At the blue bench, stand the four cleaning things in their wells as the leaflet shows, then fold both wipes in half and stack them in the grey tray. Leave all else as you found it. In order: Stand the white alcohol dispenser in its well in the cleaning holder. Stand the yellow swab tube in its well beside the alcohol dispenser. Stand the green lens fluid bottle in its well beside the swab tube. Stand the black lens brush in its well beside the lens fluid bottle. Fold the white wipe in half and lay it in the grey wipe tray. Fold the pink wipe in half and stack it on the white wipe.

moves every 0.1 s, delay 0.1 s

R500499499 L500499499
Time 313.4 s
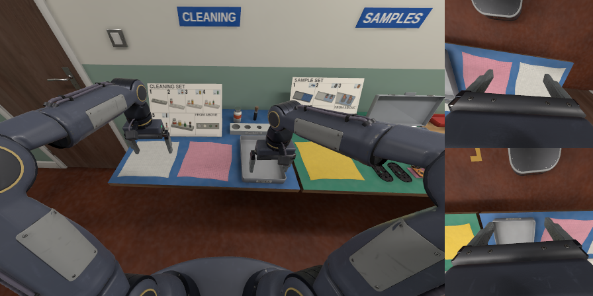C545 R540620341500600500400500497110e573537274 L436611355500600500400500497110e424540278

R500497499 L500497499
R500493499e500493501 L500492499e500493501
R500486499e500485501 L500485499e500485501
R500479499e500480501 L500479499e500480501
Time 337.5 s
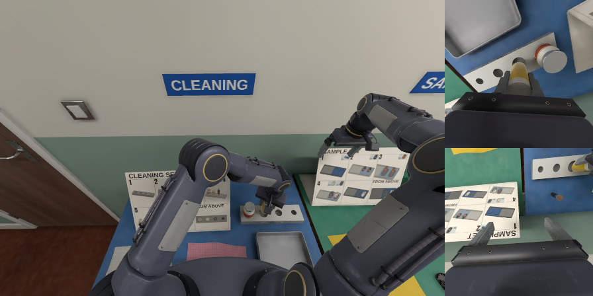C545 R610623362500600508400500497110e584546285 L548679334502600503412500548037e489571310

L499515498
L499514498
L499514499
L499513500
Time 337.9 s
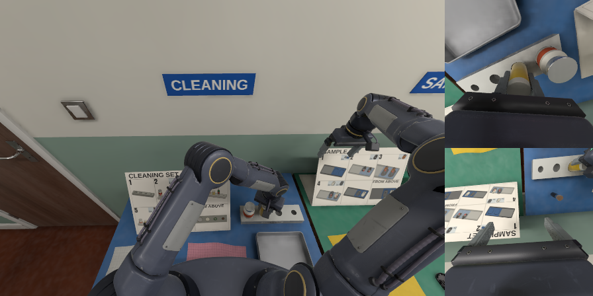C545 R610623362500600508400500497110e584546285 L547686333502600503412500548037e491575311

L499511499
L499506499
hold
hold
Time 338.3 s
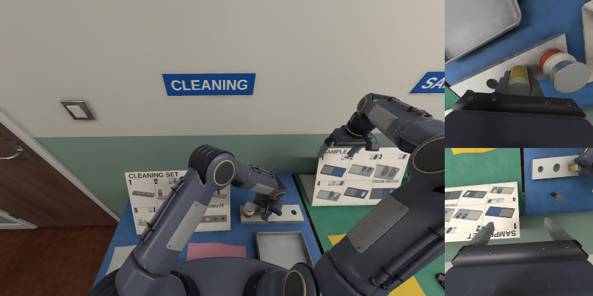C545 R610623362500600508400500497110e584546285 L547691333502600503412500548037e493578312

L499500499500500500514
hold
hold
hold
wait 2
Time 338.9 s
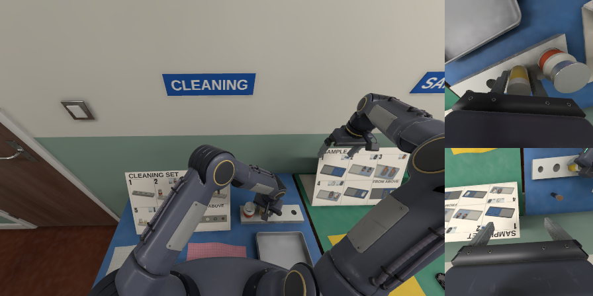C545 R610623362500600508400500497110e584546285 L547691333502600503412500548051e493578312

L500492499
L500479500
L502466506500501500500
L505459515500503500500
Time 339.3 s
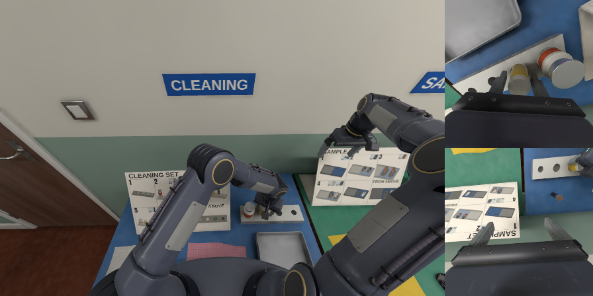C545 R610623362500600508400500497110e584546285 L548687333502600503412500548051e492576311

L500464526500504500500
L488478537500505500500
L478489543499507501506
L474493544499507501500
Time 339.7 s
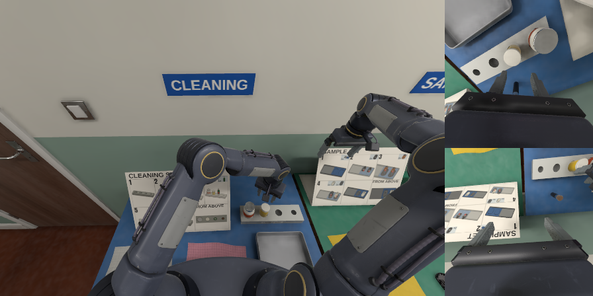C545 R610623362500600508400500497110e584546285 L546673345502600503415500553051e485573313

L472493543498507502500
L470492541495507504500
L465492536494508505500
L459492528495510504500
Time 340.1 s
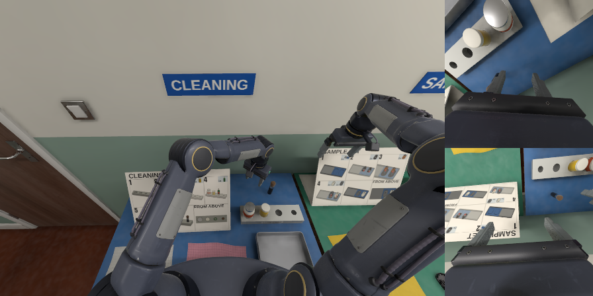C545 R610623361500600508400500497110e584546285 L535670364498600498422500562057e479580321

L454493518497510503500
L453495508500508501500e467489506
L452498502502507499500
L453500500502506498500
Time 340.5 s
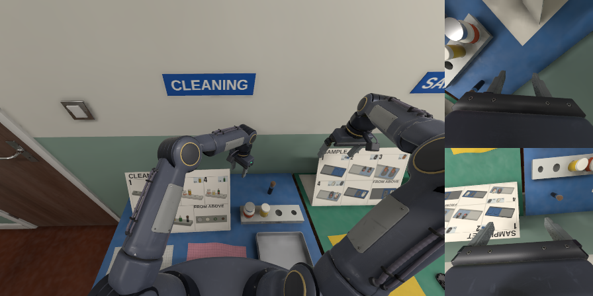C545 R610623361500600508400500497110e584546284 L516667373493600493431500573057e468580324

L454501499502505499500
L454501499501505499500
L453501499501504499500
L453501500501504498500
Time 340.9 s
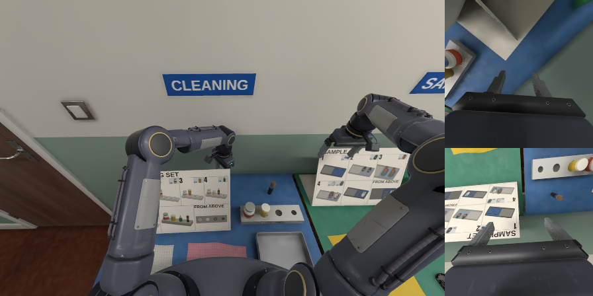C545 R610623361500600508400500497110e584546285 L495668373495600496438500579057e452573323

L454501500501503498500
L454501499501503498500
L453500499501502498500
L454499500502502498500
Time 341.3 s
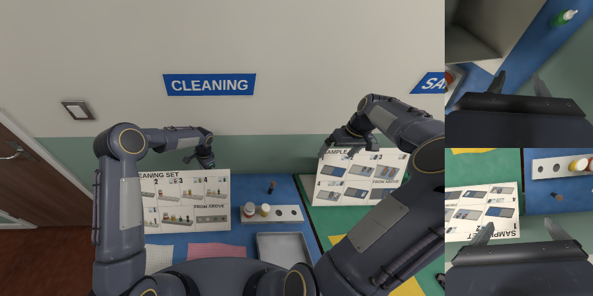C545 R611623361500600508400500497110e584546285 L475669373498600498442500582057e437569320

L454500500502502498500
L454501500502501498500
L454502500501501498500e469503490
L453503500501503499500
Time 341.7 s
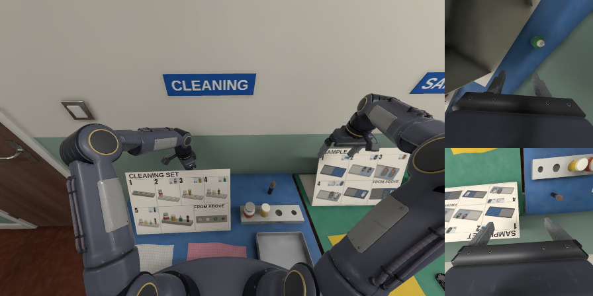C545 R611623361500600508400500497110e585546285 L455669373502600501444500583057e424567315

L462507500501503499500
L476513499500502500500
L487512499
L495506499
